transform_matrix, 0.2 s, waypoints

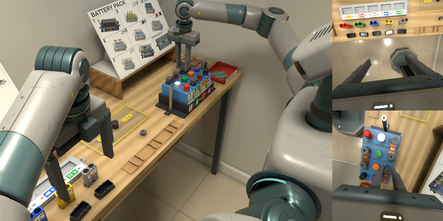R 630 -466 134, -1 1 -100, 100 1 -1, 31. L 451 287 292, 0 0 -100, 0 -100 0, 128. Base. Camera 81 565 803, 41 -67 -62, -85 -53 0
right matrix: -0.009 1.000 -0.008 0.630 1.000 0.009 0.005 -0.466 0.005 -0.008 -1.000 0.134; gripper: 0.031
left matrix: 1.000 0.001 -0.001 0.451 0.001 -1.000 -0.001 0.287 -0.001 0.001 -1.000 0.292; gripper: 0.128
base: 0.000 0.000 0.000

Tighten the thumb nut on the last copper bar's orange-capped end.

right matrix: -0.588 0.809 -0.010 0.630 0.809 0.588 0.000 -0.466 0.006 -0.008 -1.000 0.133
left matrix: 1.000 0.001 0.000 0.451 0.001 -1.000 -0.001 0.287 0.000 0.001 -1.000 0.292
